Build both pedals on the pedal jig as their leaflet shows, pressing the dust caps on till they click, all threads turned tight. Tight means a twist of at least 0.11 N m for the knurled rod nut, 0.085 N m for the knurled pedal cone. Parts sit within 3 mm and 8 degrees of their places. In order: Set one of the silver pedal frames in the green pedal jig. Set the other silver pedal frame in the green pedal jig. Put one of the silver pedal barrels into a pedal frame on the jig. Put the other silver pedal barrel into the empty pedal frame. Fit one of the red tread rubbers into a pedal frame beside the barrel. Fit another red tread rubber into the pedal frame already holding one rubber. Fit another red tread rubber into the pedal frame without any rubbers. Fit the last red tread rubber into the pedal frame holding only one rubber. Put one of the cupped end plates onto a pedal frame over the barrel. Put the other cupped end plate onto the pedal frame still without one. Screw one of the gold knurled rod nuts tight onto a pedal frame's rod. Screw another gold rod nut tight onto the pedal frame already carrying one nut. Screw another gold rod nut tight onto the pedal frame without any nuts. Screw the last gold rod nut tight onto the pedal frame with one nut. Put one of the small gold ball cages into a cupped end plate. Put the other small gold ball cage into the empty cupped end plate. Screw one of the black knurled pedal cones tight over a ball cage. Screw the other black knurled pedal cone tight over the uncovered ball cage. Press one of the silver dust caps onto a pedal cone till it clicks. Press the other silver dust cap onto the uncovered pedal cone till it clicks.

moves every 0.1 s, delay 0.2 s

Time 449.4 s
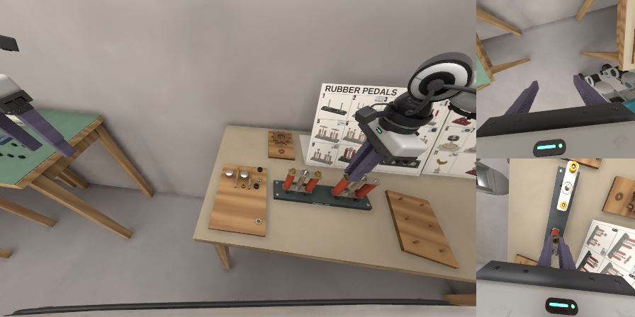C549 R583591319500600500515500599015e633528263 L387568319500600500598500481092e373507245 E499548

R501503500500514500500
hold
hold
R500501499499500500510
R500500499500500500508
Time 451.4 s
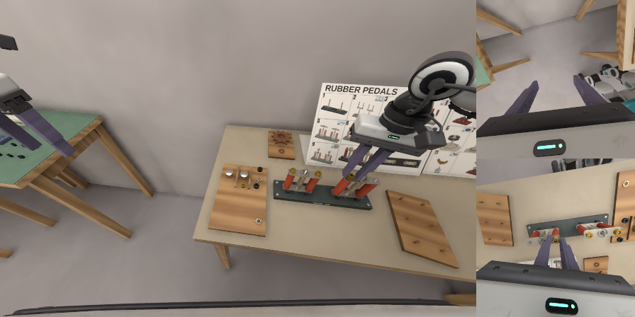C549 R583590318501600500405500530023e633528263 L387567319500600500598500481092e373507245 E499548

R500500500500446500500
R500500500500446500500
R500501500500447500500e501498498
R500500500500447500500
R500500500500446500500
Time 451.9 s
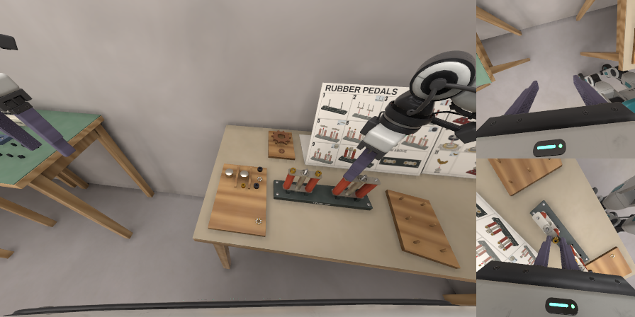C549 R583590318500600501425501433023e633529263 L387567319500600500598500481092e373507245 E499548

R500501500500446500500
R500500500500446500500
R500500500500446500500
R500500500500447500500e499498501
R500500500500447499500
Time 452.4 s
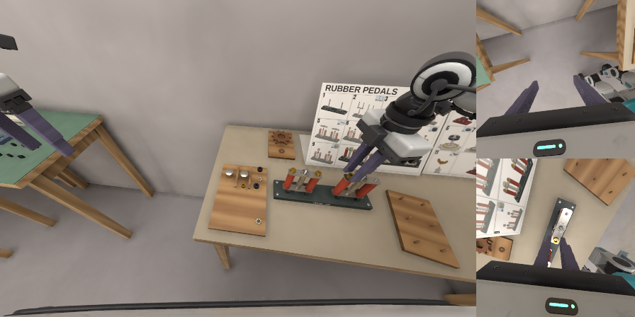C549 R583590318500600501519501402023e633529262 L387567319500600500598500481092e373507245 E499548

R500500500500446500500
R500500500499446500500
R500500500500447500500
R500500500500447500500e500499500
R500500500500447499500
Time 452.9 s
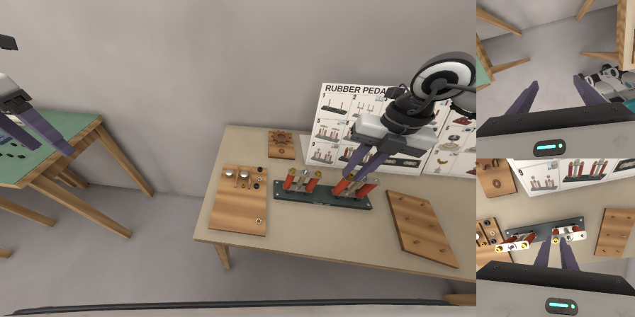C549 R583590318499600500594500466023e633529263 L387567319500600500598500481092e373507245 E499548

R500500500500453500500
R500500500500462500500
R501500500500478500500
hold
R500500500
